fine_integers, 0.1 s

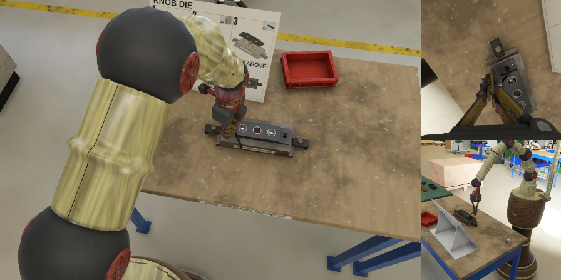R 586 -161 90, 0 1 -100, 90 -43 0, 0. Base. Camera 89 -196 968, 47 8 -88, 13 -99 -2
58568,-16143,9023,-26554,-16702,-114,0,0,0,0

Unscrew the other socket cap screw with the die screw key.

58793,-18222,9064,-27070,-15893,26,36,-4,-7,-2
